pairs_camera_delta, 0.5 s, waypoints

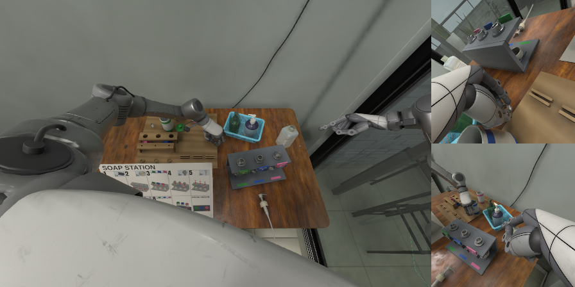R 453 -16 651, -48 70 53, -43 -71 56, 0, tips 27 85 103, 30 114 134, 5 43 70, -11 40 63. L -4 -7 922, 2 48 88, -92 -34 21, 8, tips 17 -38 134, 25 -62 135, 7 -63 135, -11 -44 65. Base. Head 22 58. Camera 847, 0 -53 -85

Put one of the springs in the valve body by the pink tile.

R: position x=+0 y=+0 z=+0 thumb thumb_x=+0 thumb_y=+0 thumb_z=-1 index index_x=+0 index_y=+4 index_z=-2 middle middle_x=+0 middle_y=+0 middle_z=+0 ring ring_x=+0 ring_y=+0 ring_z=+1 | L: position x=+82 y=-8 z=-75 rotation rx=-0.2 ry=+0.9 rz=+1.2 grip=-8 thumb thumb_x=+0 thumb_y=-10 thumb_z=-3 index index_x=-1 index_y=+5 index_z=-2 middle middle_x=+0 middle_y=+5 middle_z=-2 ring ring_x=+0 ring_y=-1 ring_z=-4 | base forward=+0 left=+0 turn_left=+0.0
